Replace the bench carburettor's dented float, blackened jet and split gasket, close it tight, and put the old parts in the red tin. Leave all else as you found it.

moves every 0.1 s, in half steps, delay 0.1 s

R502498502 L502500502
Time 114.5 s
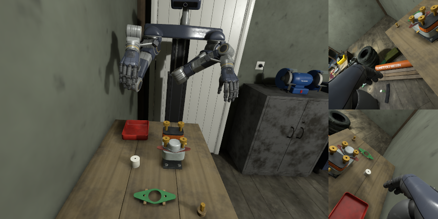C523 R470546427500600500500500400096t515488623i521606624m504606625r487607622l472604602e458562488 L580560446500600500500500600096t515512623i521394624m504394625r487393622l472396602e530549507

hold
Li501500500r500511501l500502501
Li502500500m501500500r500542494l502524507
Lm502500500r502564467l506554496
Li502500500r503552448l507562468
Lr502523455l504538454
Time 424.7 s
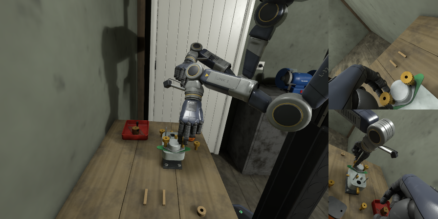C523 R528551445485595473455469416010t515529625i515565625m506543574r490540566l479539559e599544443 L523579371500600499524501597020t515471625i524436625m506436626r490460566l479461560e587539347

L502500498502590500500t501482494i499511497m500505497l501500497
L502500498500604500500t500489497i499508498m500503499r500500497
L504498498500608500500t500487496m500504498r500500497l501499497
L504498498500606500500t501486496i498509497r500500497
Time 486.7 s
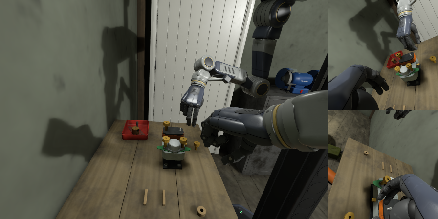C523 R536573394499600500466500406029t515524624i524569625m506569625r490540566l479539559e614544437 L532551319484595526550531419032t515477624i524430626m507430625r490460566l479461560e614541309

R538546503500418500500
R526562504502446500500
R512572503502476500500
R506564502500492500500
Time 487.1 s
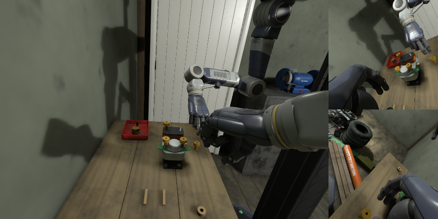C523 R542585394500600500516500401029t515524624i524569625m506569625r490540566l479539559e608544435 L532551319484595526550531419032t515477624i524430626m507430625r490460566l479461560e614541309

R504546502
R502522502
R502506502
hold
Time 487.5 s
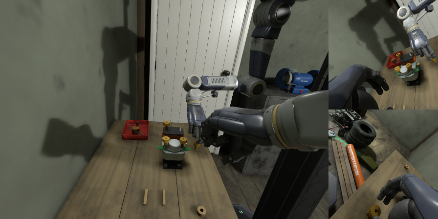C523 R542593394500600500518500402029t515524624i524569625m506569625r490540566l479539559e608544435 L532551319484595526550531419032t515477624i524430626m507430625r490460566l479461560e614541309

hold
R502510502
R502522504
R502526504
R500524502
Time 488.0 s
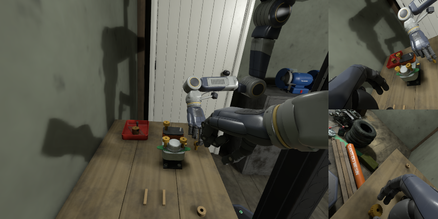C523 R543596394500600500517500402029t515524624i524569625m506569625r490540566l479539559e608544435 L532551319484595526550531419032t515477624i524430626m507430625r490460566l479461560e614541309

hold
R502502500
hold
Rt500504500i500496500m500495500
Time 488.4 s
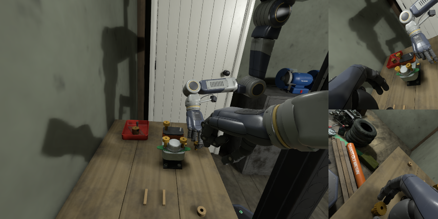C523 R542599394500600500517500402029t515524624i524569625m506569625r490540566l479539559e608544435 L532551319484595526550531419032t515477624i524430626m507430625r490460566l479461560e614541309

hold
Ri500496500m500495500
Rt500503500i500496500m500495500
Rt500503500i500496500
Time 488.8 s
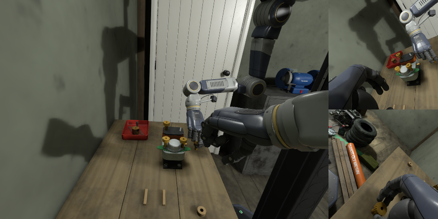C523 R543599394500600500517500402022t515528624i524565625m506565625r490540566l479539559e608544435 L532551319484595526550531419032t515477624i524430626m507430625r490460566l479461560e614541309

R502500502t500499500i500496500m500501500
Rt500505499i499500500m500498499
Rt501511497i499498499m500495498r500500497l500500498
Rt501513497i499497499m500494498
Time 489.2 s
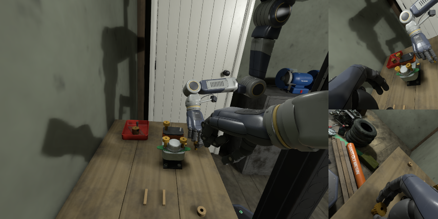C523 R543599394500600500517500402020t515528624i524563625m506564625r490540566l479539559e608544435 L532551319484595526550531419032t515477624i524430626m507430625r490460566l479461560e614541309

Ri499495498m500493497r500500497l501500497
Ri499494498r500500497
Rr500500497l501501498
Rr500500497l500500498
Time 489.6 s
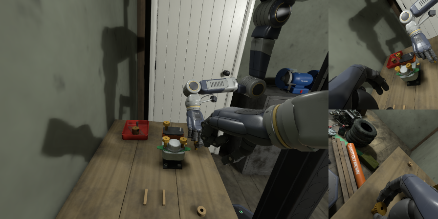C523 R543599394500600500517500402018t515530624i523563625m506563625r490540562l479540556e608544435 L532551319484595526550531419032t515477624i524430626m507430625r490460566l479461560e614541309

hold
Ri500495499m499494498r500501497l500500498
R502486502
R502464502
R496444500500492500500t500511497m500494498r500501498l500501498
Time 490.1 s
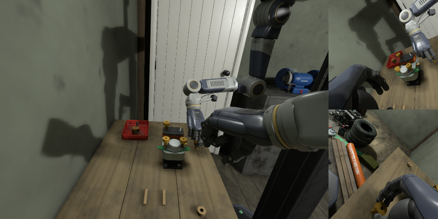C523 R543597394500600500517500402018t515530624i524563625m506563625r490541558l479540553e608544435 L532551319484595526550531419032t515477624i524430626m507430625r490460566l479461560e614541309

R488428499500478500500t500512497
R476422496500456500500t500513496i498494498m500493497
R459428493500432498500t501515496i498493498m500492497r499501499l500501499e385484467
R455444494500428498500t501516495m500491497
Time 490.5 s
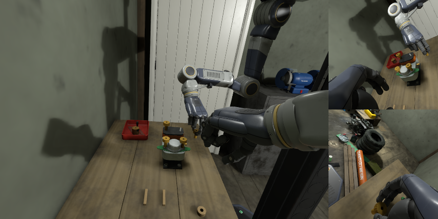C523 R538582394499600500541500409017t515530624i524563625m506563625r490541557l478541552e600544434 L532551319484595526550531419032t515477624i524430626m507430625r490460566l479461560e614541309

R467462495500446500500r499502499
R480472498500462500500e442478499
R486476497500468500500e442478525
R486478499500468500500e437474543
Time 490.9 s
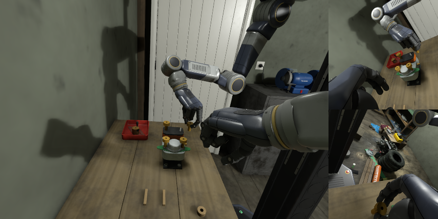C523 R531574392500600500573500431017t515530624i523563625m506563626r490543556l478542551e581539429 L532551319484595526550531419032t515477624i524430626m507430625r490460566l479461560e614541309

R482478499500468500500e433468544
R474470498500456500500e415448543
R468462497500444500500e399426536
R472474498500450500500e417428521
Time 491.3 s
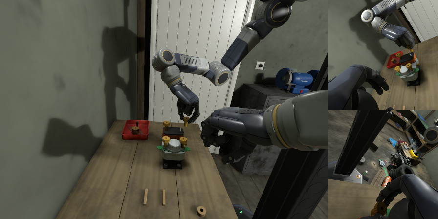C523 R526568392500600500590500456017t515530624i523563625m506563626r490543556l478542551e565532438 L532551319484595526550531419032t515477624i524430626m507430625r490460566l479461560e614541309

R484494499500466500500e448450506
R494512498500482500500e472472502
R500522500e488490501
R502518502
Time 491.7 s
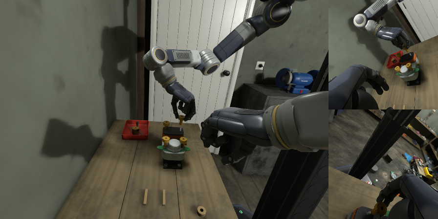C523 R522568391500600501597500477017t515530624i523563625m506563626r490543556l478542551e553520441 L532551319484595526550531419032t515477624i524430626m507430625r490460566l479461560e615541310

Rt500511497i499495498m500493497
Rt500510497
hold
hold
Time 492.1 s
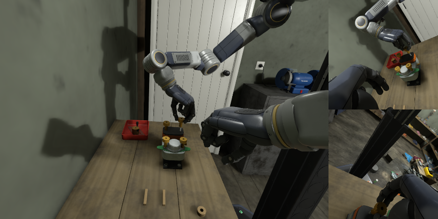C523 R522570391500600500597500477018t515530624i523563625m506563625r490543556l478542551e553520442 L532551319484595526550531419032t515477624i524430626m507430625r490460566l479461560e614541309

R504504502
R504510502
R502512502
R502510502
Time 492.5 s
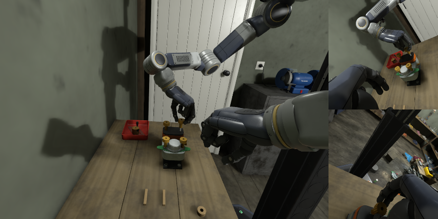C523 R522571391500600500597500477018t515529624i523562625m506563625r490543556l478542551e553521441 L532551319484595526550531419032t515477624i524430626m507430625r490460566l479461560e615541309

R502506502
hold
Ri500496499m500494498
hold
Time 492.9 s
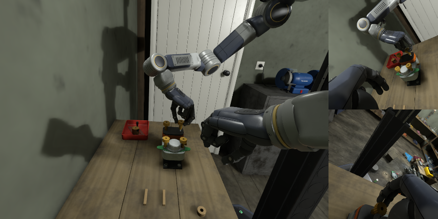C523 R522572391500600500597500477018t515529624i523562625m506563625r490543556l478542551e553521441 L532551319484595526550531419032t515477624i524430626m507430625r490460566l479461560e615541309

hold
R502504502
R502508502500502500500
R504506502500518500500
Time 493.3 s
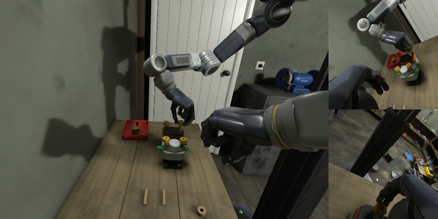C523 R522573391500600500597500477018t515530624i524562625m507563626r490543556l478542551e553521441 L532551319484595526550531419032t515477624i524430626m507430625r490460566l479461560e615541309

R502502502500542500500
R502500502498570500500
R504500502498594502500
R504500502500606500500t501513497i499495499m499492497
